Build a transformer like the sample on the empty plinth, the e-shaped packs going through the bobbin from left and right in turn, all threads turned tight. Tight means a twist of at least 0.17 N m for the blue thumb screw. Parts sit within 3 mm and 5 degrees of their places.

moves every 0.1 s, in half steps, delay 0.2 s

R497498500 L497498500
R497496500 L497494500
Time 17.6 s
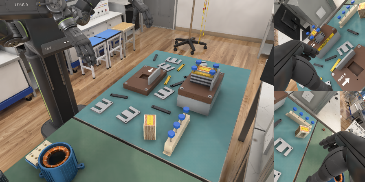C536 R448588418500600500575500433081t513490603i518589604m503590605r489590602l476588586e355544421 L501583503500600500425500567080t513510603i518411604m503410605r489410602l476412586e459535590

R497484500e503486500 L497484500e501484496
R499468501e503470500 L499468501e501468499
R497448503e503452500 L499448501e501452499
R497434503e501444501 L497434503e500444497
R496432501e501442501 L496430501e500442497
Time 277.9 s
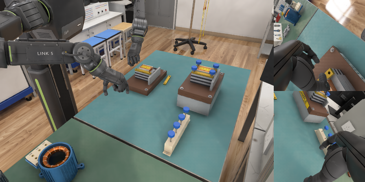C536 R476615398500600500600500510046t512499604i513579605m505536562r492534556l482533550e386553367 L493631483519598500552489585014t514480590i515442592m505464562r492466555l482467550e493554569

hold
B500500501
B499501509
B497502524
B495504540
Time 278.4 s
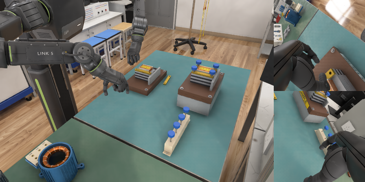C536 R477615398500600500600500510046t512499604i513579605m505536562r492534556l482533550e386553367 L493630484519598500552489585014t514480590i515442592m505464562r492466555l482467550e493554569

B494505554
B493506565
B492506571
B492506571
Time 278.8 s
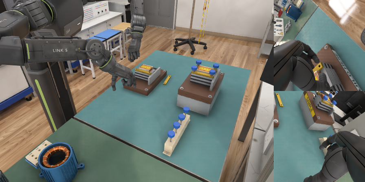C536 R485615409500600500598500520046t512499604i513579605m505536562r492534556l482533550e398553369 L492630496519598503544489589014t514480590i515442592m505464562r492466555l482467550e483554582

B493506566
B494505557
B495504544
B496503527
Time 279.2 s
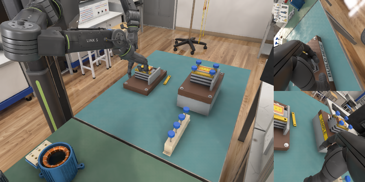C536 R499614434500600500592500539046t512499604i513579605m505536562r492534556l482533550e421553377 L488630520518598506525490596014t514480590i515442592m505464562r492466555l482467550e463554602

hold
hold
hold
hold
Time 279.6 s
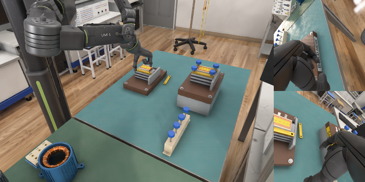C536 R503614446500600500588500547046t512499604i513579605m505536562r492534556l482533550e431553382 L485630531517598507516490598014t514480590i515442592m505464562r492466555l482467550e452554610

hold
hold
R504504510500496500500t500506500i499495500 L499496510500494500500t500501500i499499500
R513514521501492501500t500512500i499490500 L498494521499486501500
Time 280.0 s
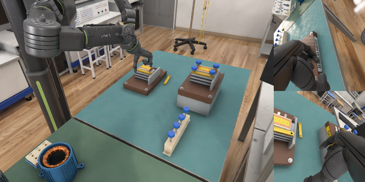C536 R503615445500600500588500547046t512499604i513579605m505536562r492534556l482533550e431553382 L485630530517598508516489598014t514480590i515442592m505464562r492466555l482467550e452554610

R531530543504484501500t500514500i500487500 L501488541497470503500
R546546564507476504500t500502500i500498500 L501484564497454506500i500499500
R564562588508468506500t501510500i501490500m500500499r500500499l500500499 L504476589496436507500
R576574605510462507500t500500501i500497500m500500501r500501500l500499500 L504472609493422507500
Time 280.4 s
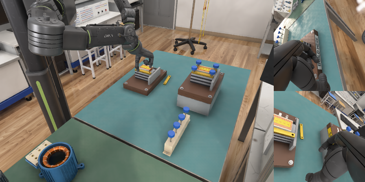C536 R505617447499600501587500550032t512509604i512570605m505536562r492534556l482533550e435553383 L485629533516598508510490599015t514480590i514441592m505464562r492466555l482467550e450553612

R584580614510460507500t500504500i500496500m500500501r500501500 L505468622490414507500e398482573
R588582618510458507500t500504499i500494499m500500501r500500501l500500501 L503466629490408507500e388490569
R588582615510458507500t501517497i502482496m500500498r500500498l500501499 L502464630490406507500e384496561
R583580612511460506500t500502500i500498500m500501500r500499500l500501500 L503464629489406506500e385506552
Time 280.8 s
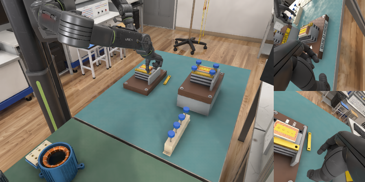C536 R516627462494600505576502565025t512513605i513564605m505536562r492534555l482532550e454553395 L486625548509599510473493596016t514480590i514441592m505464562r492466555l482467550e438551623

R569574598511466506500t500496501i500507501 L503464629489406503500
R550568580510474504500i499511502m500500501r500500501l500500501 L503466626490410501500
R528558554506482503500 L502470616492418500500
R511546531 L501474598492428500500
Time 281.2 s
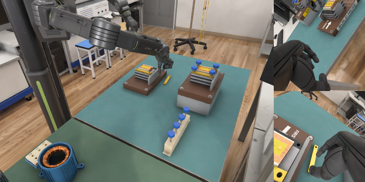C536 R529640479487599507559502580016t513519604i513559605m505537562r492533555l482533550e470565414 L487620569502600506429497570016t514480590i514441592m505464562r492466555l482467550e419551632

R503530514 L501480572494446500500
L501486550496462499500
R500506500501500499500 L500490528
hold
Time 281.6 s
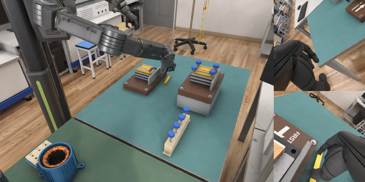C536 R533648486485598509553501585023t513515605i513564606m505536562r492534556l482533550e473574424 L487615585500600500407500536016t514480590i514441592m505464562r492466555l482467550e406554635

hold
hold
hold
hold
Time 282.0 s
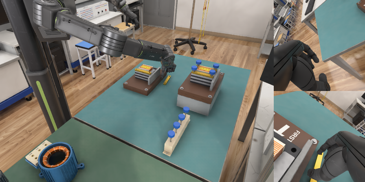C536 R533649486485598509553500585023t513515605i513564606m505536562r492534556l482533550e473575424 L487614589500600500404501528016t514480590i514441592m505464562r492466555l482467550e403554635

hold
R497496497 L499498496
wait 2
R499498499
hold
L499500499
hold
R496504496
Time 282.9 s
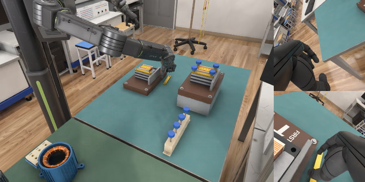C536 R533649486485598509553500585023t513515605i513564606m505536562r492534556l482533550e473575424 L488614589500600500404500528016t514480590i514441592m505464562r492466555l482467550e403554635

R492512491500498500500
R490522490500496500500
R490532490
R493536493
R496534496
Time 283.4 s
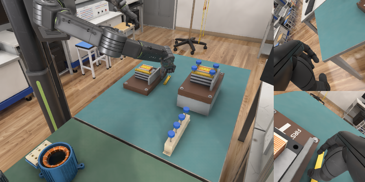C536 R533651485485598509552500585023t513515605i513564606m505536562r492534556l482533550e473576424 L488615589500600500404500528016t514480590i514441592m505464562r492466555l482467550e403554635

R503524494
R511514489
R518506485
R524500482
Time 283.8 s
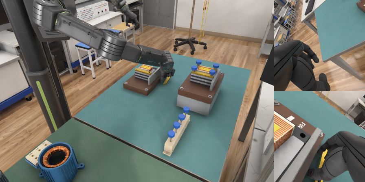C536 R532656485485598509551500586023t513515605i513564606m505536562r492534556l482533550e472580425 L488615589500600500404500528016t514480590i514441592m505464562r492466555l482467550e403554635

R527500482
R528500480
R523496486t499500500
R514488492
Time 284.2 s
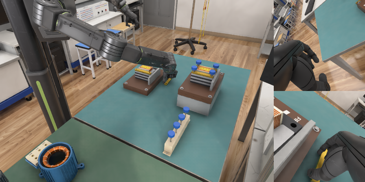C536 R536657482485598509551500586023t513515605i513564606m505536562r492534556l482533550e473582428 L488614589500600500404500528016t514480590i514441592m505464562r492466555l482467550e403554635

R507474499
R506458506
R506450509e510468493
R506450509e510468496
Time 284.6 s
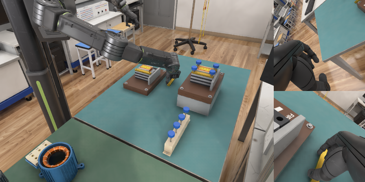C536 R539656481485598509551500586023t512515605i513564606m505536562r492534556l482533550e473582430 L488615589500600500404500528016t514480590i514441592m505464562r492466555l482467550e404554635

R504462507
R501476504
hold
hold
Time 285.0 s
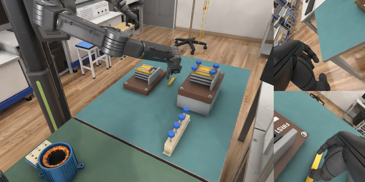C536 R541648482485598509551500586023t512515605i513564606m505536562r492534556l482533550e475577429 L488614589500600500404500528016t514480590i514441592m505464562r492466555l482467550e403554635

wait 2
Ri499501500
Rt500494501i499507501
Rt500485501i500516501
Rt500479499i500520499
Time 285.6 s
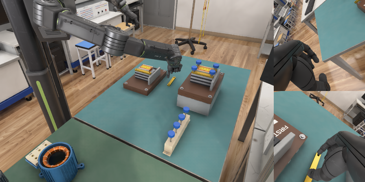C536 R541647482485598509551500586023t512514605i512565606m505536562r492534556l482533550e475576429 L488615589500600500404500528016t514480590i514441592m505464562r492466555l482467550e403554635

Rt501481498i501517497
hold
hold
hold
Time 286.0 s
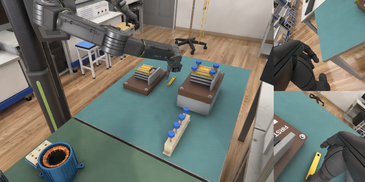C536 R541647482485598509551500586057t513492604i513587605m505536562r492534556l482533550e475576429 L488615589500600500404500528016t514480590i514441592m505464562r492466555l482467550e403554635

hold
R499498499500506497500t500508500i500495501
R500496500500514497500t500512497i500490499
R503492503497530497500t500515490i500489495
R506490506496544496500t500513487i500488488
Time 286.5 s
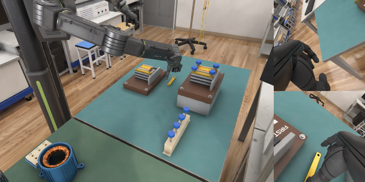C536 R541647482485598509552500586058t513491604i513588604m505536562r492534556l482533550e475576429 L488615589500600500404500528016t514480590i514441592m505464562r492466555l482467550e403554635

R508486509494558494500t500511490i500489488e513440490
R510486513494568494500t500511495i500490492e524410516
R508484511496570493500t501510498i501490497e532392541
R507484510496566496500t500505500i500495500e529396558
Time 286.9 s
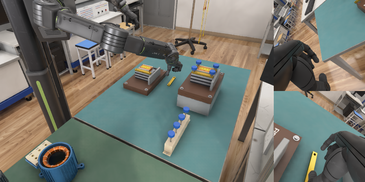C536 R542646483488599509565501576033t514508593i513572596m505536562r492534556l482533550e475572426 L488615589500600500404500528016t514480590i514441592m505464562r492466555l482467550e403554635

R504486507497560497500i500495500e518436541
R504486507496560499500t500499500i500497500e507482521 Le504494499
R508486509493570496500e500522506
R514484511492578494500t500501500i500499500e503530517
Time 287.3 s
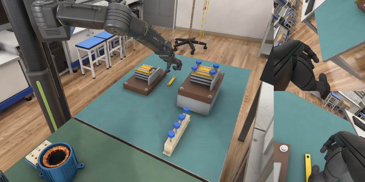C536 R544644485495599509589501545018t514518591i514562592m505536562r492534556l482533550e479556432 L488615589500600500404500528016t514480590i514441592m505464562r492466555l482467550e403554635

R514484511492578494500t500503499i501496499m500500499r500500499l501500499e507526533
R514488511493570496500t500502500i500500501m500501500r500500499l501500500e511516548
R510496510494558497500i500501500m500501500r500499500
R508510509494550500500m500500501r500500501
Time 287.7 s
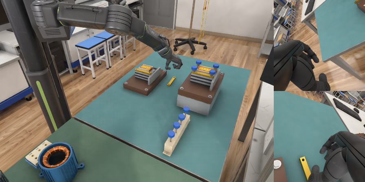C536 R546642487499600506600501508016t514519591i514558591m505536562r492534556l482533550e480559434 L488614588500600500404500528016t514480590i514441592m505464562r492466555l482467550e404554635

R507528507494552500500
R507542507493554501500
R506552509493550501500
R504552507496542501500
